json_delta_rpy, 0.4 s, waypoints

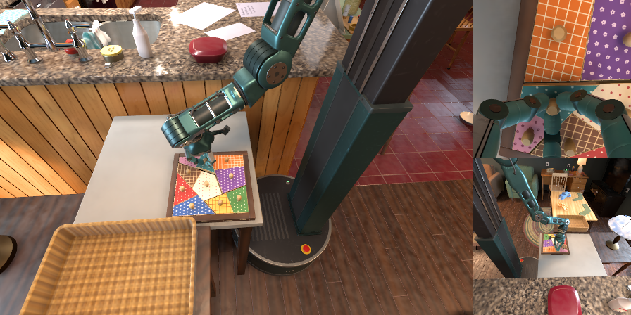R 363 28 786, -10 -9 -99, 31 94 -11, 10, tips 0 -13 152, 12 7 152, -11 6 152. Base. Camera 310 537 1414, -7 -63 -77, -100 9 2

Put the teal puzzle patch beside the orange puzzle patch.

{"arm": {"position": {"x": 0.1, "y": 0.0, "z": -6.8}, "grip": 0.00, "thumb": {"thumb_x": 0.0, "thumb_y": 11.2, "thumb_z": -6.0}, "index": {"index_x": -12.1, "index_y": -8.0, "index_z": -7.0}, "middle": {"middle_x": 12.0, "middle_y": -10.0, "middle_z": -8.0}}}
